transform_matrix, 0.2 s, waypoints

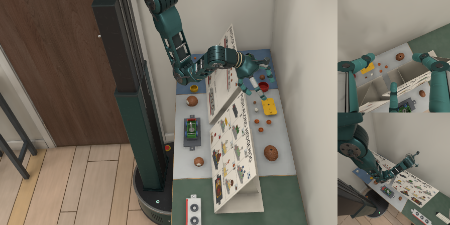R 460 -168 324, 50 -17 -85, -68 -68 -27, 97, tips 0 -57 153, 49 28 153, -49 28 153. Base. Camera 385 -1273 1417, -18 65 -73, 98 14 -12
matrix: 0.532 -0.681 0.504 0.460 -0.712 -0.681 -0.169 -0.168 0.458 -0.269 -0.847 0.324; gripper: 0.097; thumb: 0.000 -0.057 0.153; index: 0.049 0.028 0.153; middle: -0.049 0.028 0.153
base: 0.000 0.000 0.000

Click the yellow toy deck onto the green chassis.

matrix: 0.561 -0.610 0.559 0.483 -0.669 -0.732 -0.129 -0.131 0.488 -0.302 -0.819 0.308; middle: -0.050 0.028 0.153
